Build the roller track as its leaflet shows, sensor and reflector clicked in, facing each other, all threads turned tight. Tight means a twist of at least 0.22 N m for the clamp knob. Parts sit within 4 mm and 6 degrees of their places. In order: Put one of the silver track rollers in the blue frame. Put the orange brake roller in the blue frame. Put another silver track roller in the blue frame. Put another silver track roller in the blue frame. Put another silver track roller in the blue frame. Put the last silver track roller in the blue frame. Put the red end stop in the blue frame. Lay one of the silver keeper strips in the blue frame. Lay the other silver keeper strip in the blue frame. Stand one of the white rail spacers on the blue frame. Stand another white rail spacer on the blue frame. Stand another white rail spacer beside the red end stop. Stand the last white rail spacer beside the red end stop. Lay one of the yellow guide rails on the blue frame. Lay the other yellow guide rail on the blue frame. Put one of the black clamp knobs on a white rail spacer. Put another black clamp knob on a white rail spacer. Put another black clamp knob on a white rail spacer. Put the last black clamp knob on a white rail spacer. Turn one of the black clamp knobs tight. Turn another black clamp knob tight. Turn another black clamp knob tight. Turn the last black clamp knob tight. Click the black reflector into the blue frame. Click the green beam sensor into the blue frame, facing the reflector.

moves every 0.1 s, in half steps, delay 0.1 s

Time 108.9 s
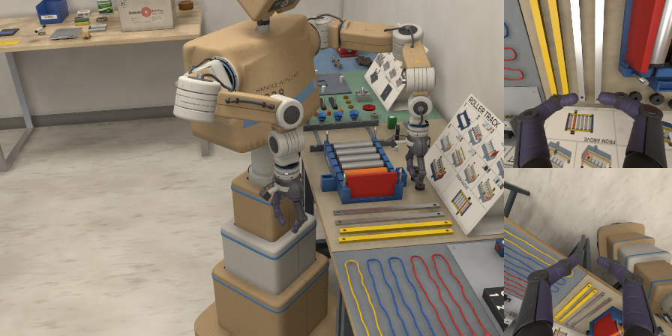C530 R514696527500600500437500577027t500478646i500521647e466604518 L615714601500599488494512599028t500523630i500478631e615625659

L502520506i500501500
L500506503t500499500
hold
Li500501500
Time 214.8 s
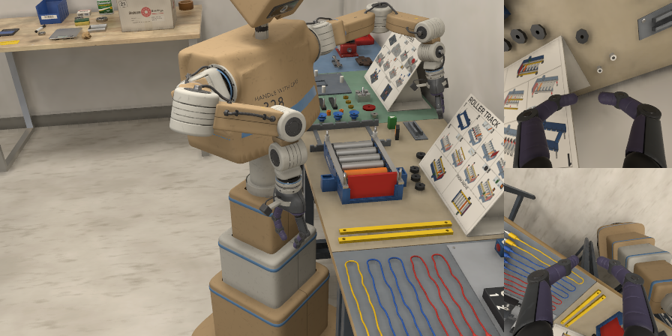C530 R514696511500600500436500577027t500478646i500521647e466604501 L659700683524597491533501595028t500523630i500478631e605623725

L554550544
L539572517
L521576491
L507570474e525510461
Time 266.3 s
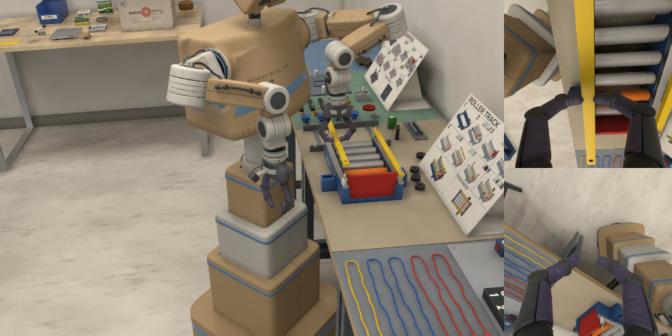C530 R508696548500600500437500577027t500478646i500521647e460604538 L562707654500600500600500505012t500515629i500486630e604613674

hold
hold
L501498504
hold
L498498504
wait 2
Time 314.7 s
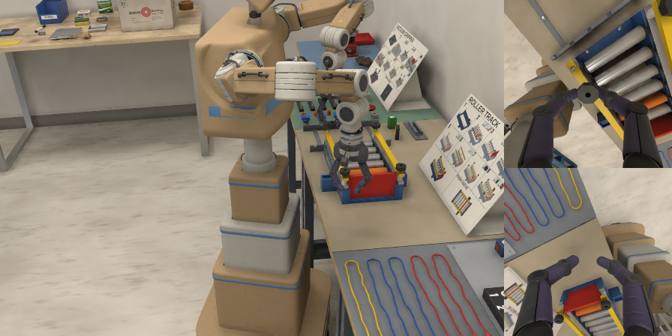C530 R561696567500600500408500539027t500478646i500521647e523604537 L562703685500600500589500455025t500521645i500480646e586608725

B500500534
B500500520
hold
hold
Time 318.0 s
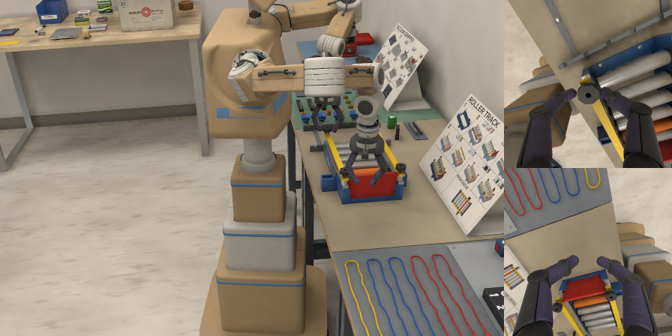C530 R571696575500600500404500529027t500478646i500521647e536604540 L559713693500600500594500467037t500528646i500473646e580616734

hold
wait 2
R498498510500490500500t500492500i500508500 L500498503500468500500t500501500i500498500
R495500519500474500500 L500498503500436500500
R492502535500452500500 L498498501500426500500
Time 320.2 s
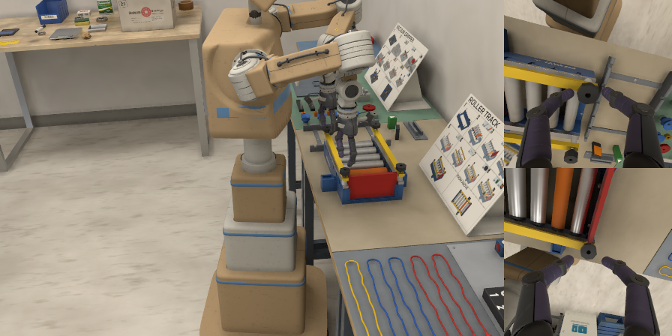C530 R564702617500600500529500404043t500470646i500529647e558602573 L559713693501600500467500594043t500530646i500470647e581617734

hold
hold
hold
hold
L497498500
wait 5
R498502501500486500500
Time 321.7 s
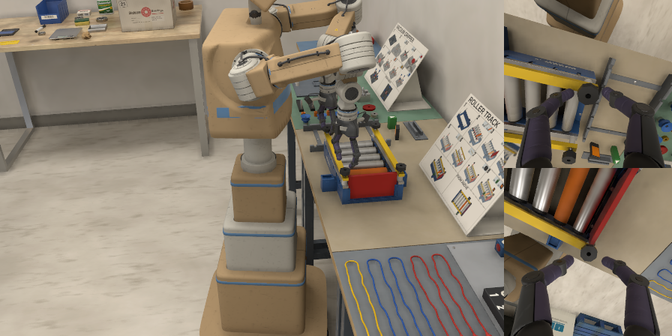C530 R564704617500600500556500417043t500470646i500529647e559603574 L559713693500600500465500594043t500530646i500470647e581617733

R497518500500422500500
R499516498499438498500 L498496501500494500500
R498516501499454498500 L498494501500486500500
R497518500500474500500 L497494500500484500500
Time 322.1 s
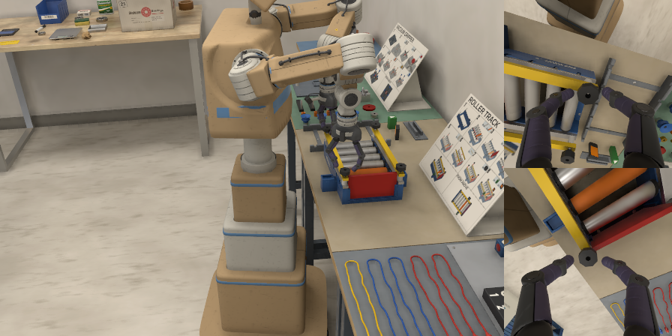C530 R564709617500600500590500456043t500470646i500529647e560604575 L559712693500600500462500593043t500530646i500470647e581617734

R497518500t500506500i500494500 L497496500500488500500t500495500i500506500
R497510500t500502500i500496499 L497496500500492500500t500498500i500503500
Rt500509498i500485496 Lt500491498i500514496
Rt500504500i500495500 Lt500496500i500505500
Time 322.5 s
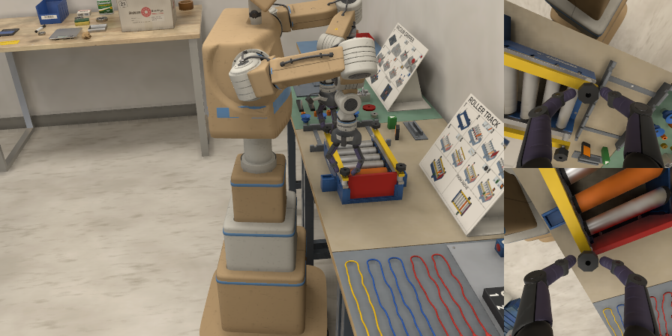C530 R564712617500600500593500463035t500473646i500525646e561607576 L559712693500600500455500589036t500527646i500474646e580616734

R498498501t500504501i500501501 Li500503501
Rt500501500i500497500 Lt500497500i500505500
Rt500510497i500482494 Lt500488496i500519493
Rt500518492i500470487 Lt500480492i500530486
Rt500521491i500468484 Lt500479491i500531484
Rt500523491i500467484 Lt500477491i500533484
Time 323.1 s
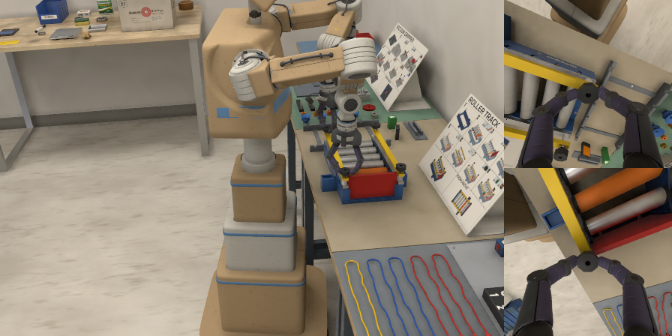C530 R564712617500600500593500462025t500478645i500520646e561607576 L559712693500600500455500589025t500522645i500480646e580616734

hold
Rt500522491 Lt500478491
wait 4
R497496503
hold
hold
R497496503500548500500 L498498501500548500500
R497496503500594500500 L498498501500594500500
R497496503500612500500 L498498501500610500500e499492498
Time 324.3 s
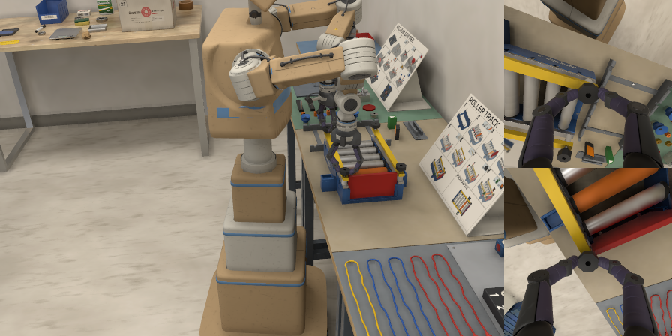C530 R564712617500600500587500450025t500479645i500521646e561608576 L559712693500600500468500595025t500521645i500480646e580616734

R497498503502612499500 L498498501500610500500
R497498503502612499500e499506493 L498498501500610500500
R497496503500614500500 L498498501500612500500
R497496503500614500500 L498498501500612500500
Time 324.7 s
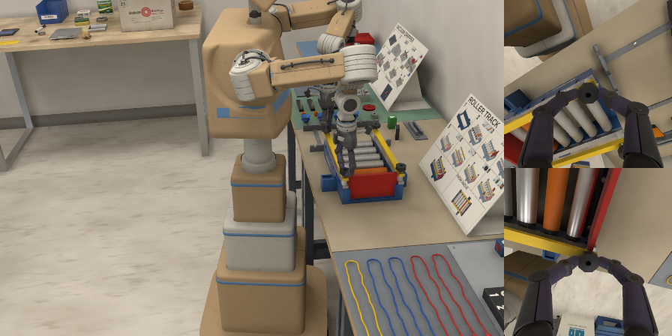C530 R564712617501600500520500402025t500479645i500521646e561610574 L559712693500600500549500587025t500521645i500480646e580615733

R497498503501614502500 L498498501500612500500e500490500
R497498503501614502500 L497498500500612500500
R497496503500612500500 L497498500500610500500
R497496505500614500500 L497498500500612500500
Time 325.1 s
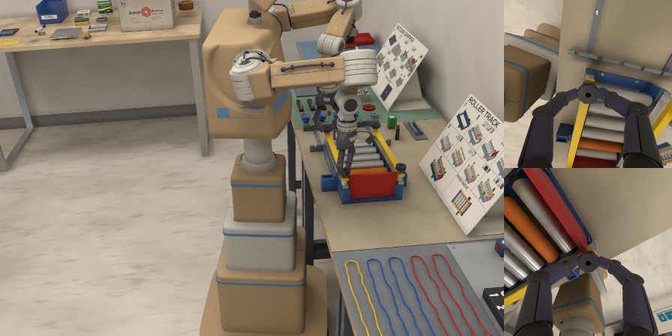C530 R564712617500600500440500420025t500479645i500521646e561613573 L559712693500600500598500521025t500521645i500480646e580614732

R497498505500614500500e500510497 L497498500500614500500e500490497
R498496504502614499500 L497498500498614501500
R498496504502612499500 L497498500498610501500
R498498504500614500500 L497498500500610500500
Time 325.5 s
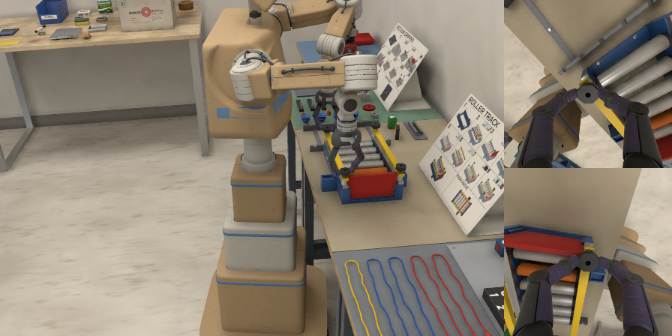C530 R564712617500600500400500492025t500479645i500521646e561615572 L559712693500600500580500440025t500521645i500480646e580612732

R498496504500614500500e500508500 L497498500500612500500e499490496
R498496504500612500500 L497498500498610501500
R498498504502614499500 L497498500498612501500
R498498504502614499500 L496498501500612500500
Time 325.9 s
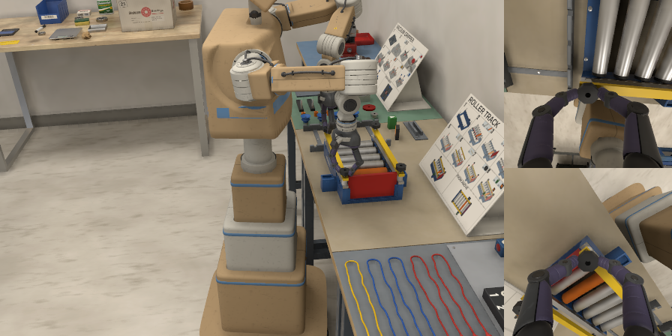C530 R564712617500600500429500570025t500479645i500520646e561618571 L559712693500600500509500400025t500521645i500480646e579611731

R498496504500614500500e500494503 L496498501500612500500e499490496
R500496503500612500500e502482509 L496498501500610500500
R500498503500614500500 L496498501500612500500
R500498503502612499500 L496498501500610500500
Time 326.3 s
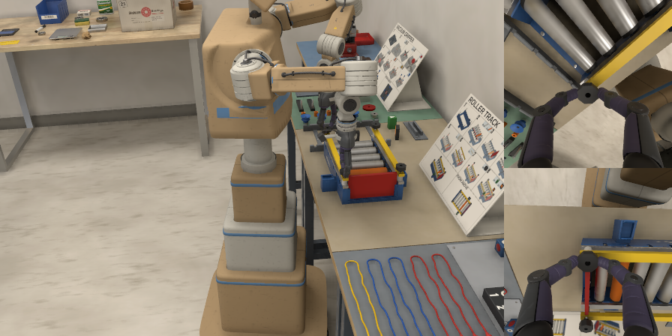C530 R564712617500600500507500600025t500479645i500520646e561617571 L559712693500600500431500428025t500521645i500479646e579609730

R500496503502610499500t500517493i500475489 L497498503500610500500t500484494i500526489
R500496503500612500500t500506498i500491497e501510494 L497498503498612501500t500495498i500509497
R498498501500606500500t500499500i500501500 L497498503501604502500t500501500i500499500e498490501
R498498501500566500500t500497500i500503500 L498498501500564500500t500503500i500497500
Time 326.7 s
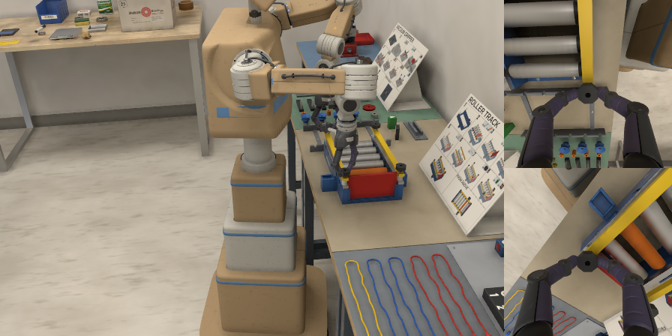C530 R564712617500600500579500561026t500478645i500520646e561620570 L559712693500600500400500504026t500521645i500479646e579608730

Rt500496500i500504500 L498498501500524500500t500504500i500497500
R497498503500504500500i500503500
Ri500503500 Lt500501500
Ri500503500 Lt500501500i500498500
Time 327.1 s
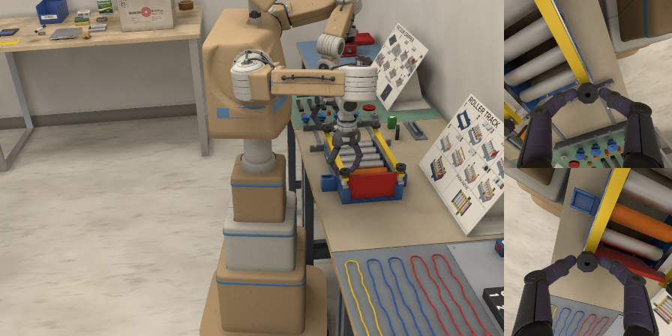C530 R564712617500600500594500535034t500473646i500524646e561621570 L559712693500600500405500533033t500525645i500476646e578607729

R497496500500490500500 L497498500500490500500i500498500
R497496500500450500500t500499500 L497498500500450500500t500502501
R497498500500408500500e500488503 L498498501500406500500
R498498501500388500500 L498498501500386500500
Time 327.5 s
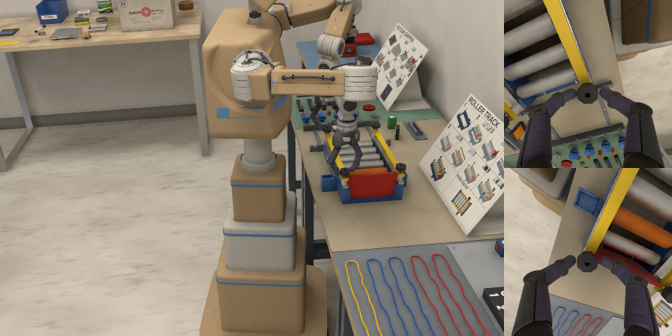C530 R564712617500600500587500549037t500473646i500527646e561621570 L559712693500600500401500517036t500527645i500474646e579608729

R498496501500384500500 L498496501500384500500i500499500e501504504
R498496501499384498500 L497496500502384499500
R498498501500382497500 L497498500502382499500
R497498500500386500500e500488503 L497500503499386498500
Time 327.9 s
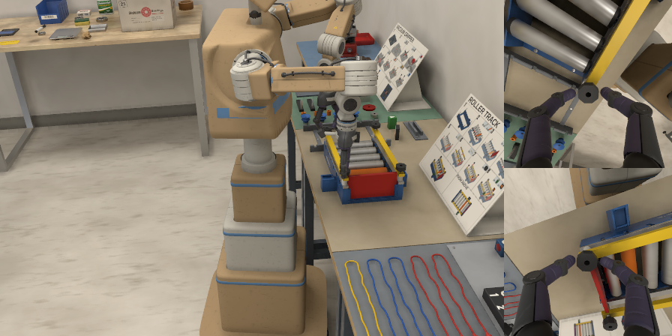C530 R564712617500600500517500598038t500472646i500527646e561618571 L559712693500600500424500434038t500528646i500473646e579609730

R497496500500384500500 L498498501499384498500
R498496501500384500500 L497498500500384500500e501504502
R498498501499386498500 L497498500500384500500
R498498501499386498500 L498498501502384499500
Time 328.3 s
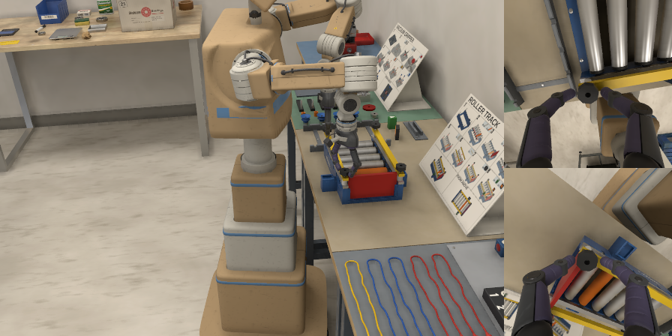C530 R564712617500600500435500576038t500472646i500527646e561615572 L559712693500600500502500400038t500528646i500473646e579611731

R497498500500384500500e499486508 L497498503500384500500
R497496500500384500500 L497496500500384500500
R498496501499384498500 L497498500500384500500e500504500
R498496501499384498500 L497498500500382500500
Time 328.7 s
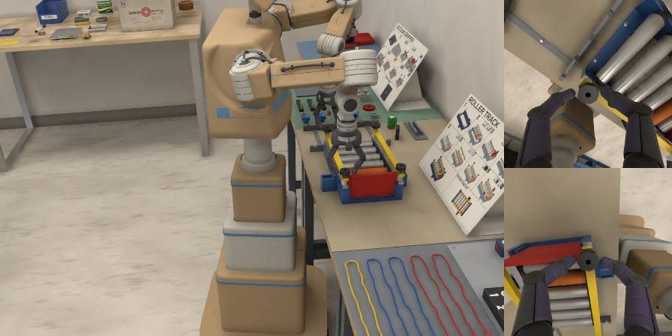C530 R564712617500600500400500499038t500472646i500527646e561612573 L559712693500600500579500438038t500528646i500473646e580613732

R497498500500384500500 L498498501500382500500
R496498501500382500500 L498498501500382500500
R498496501500384500500e499484508 L497498500500384500500
R498496501500386500500 L497498500500386500500
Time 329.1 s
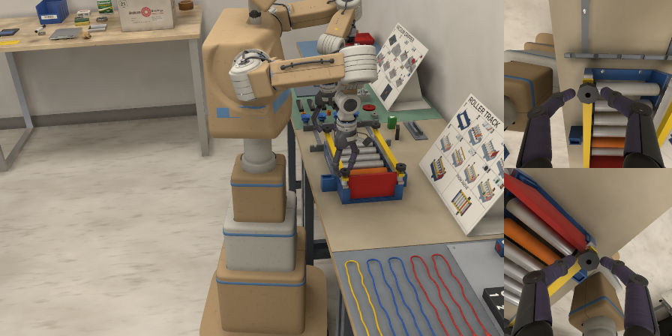C530 R564712617500600500438500422038t500472646i500527646e561610574 L559712693500600500597500523038t500528646i500473646e580614733

R498498501499384498500 L498498501500384500500e500504503
R497498500499386498500 L498496501500384500500
R497496500500386500500 L497496500500384500500
R497496500500382500500e498486507 L497498500500382500500
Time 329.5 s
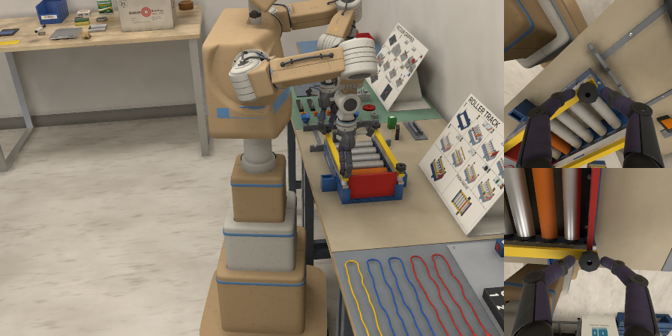C530 R564712617500600500519500402038t500472646i500527646e561607576 L559712693500600500545500589038t500528646i500473646e580615733

R497498500500386500500t500505500i500496500 L498498501500386500500t500495500i500505500
R498498501500384500500t500509500 L497498500500382500500i500509500e500504500
R498498501500394500500t500504500 L496498501500392500500t500495500i500504500
R497498500500432500500t500504500i500496500 L497498500500432500500t500495500i500504500
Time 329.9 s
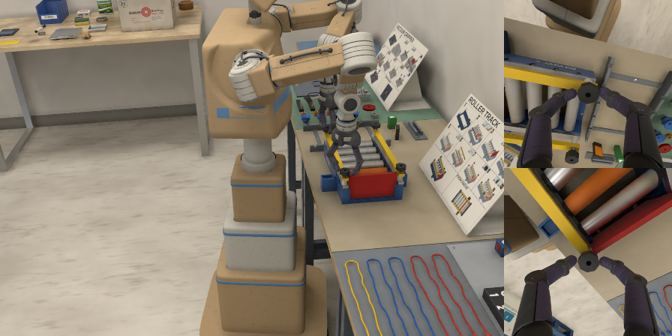C530 R564712617500600500588500453032t500476646i500525646e561604578 L559712693500600500459500591031t500524646i500476646e581617734

Rt500498500i500496500 L498498501t500495498i500506498
Rt500504499i500495499 Lt500487495i500520493
R498496501500500500500t500513495i500482493 Lt500479491i500532486
R498496501500508500500t500522491i500470487 L498498501500508500500t500477490i500534484
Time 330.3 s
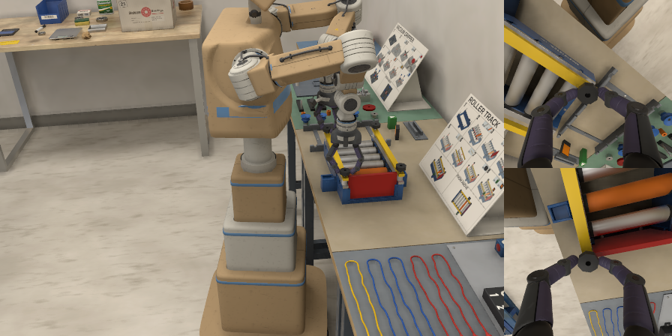C530 R564712617500600500598500481029t500477646i500523647e561604579 L559712693500600500434500575027t500522646i500478646e581617734

R498496501500548500500t500523490i500468485 L498496501500548500500t500477490
R498496501500592500500t500523490i500468485e499508493 L498496501500592500500i500533484
R498496501500612500500t500523490i500468485 L498498501500612500500t500477490e499490498
R497496500500616500500 L498496501500618500500
